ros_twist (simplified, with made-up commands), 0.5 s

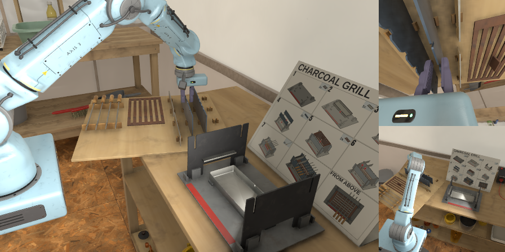R 634 168 86, 0 0 -100, -96 29 0, 18. Base. Camera 209 -739 510, 39 79 -47, 90 -44 1

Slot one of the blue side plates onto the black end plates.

twist: {linear: {x: 0.005, y: -0.002, z: -0.026}, angular: {x: 0.00, y: 0.00, z: 0.00}}
gripper: {position: 0.018}
cmd_vel: {linear: {x: 0.000, y: 0.000}, angular: {z: 0.000}}
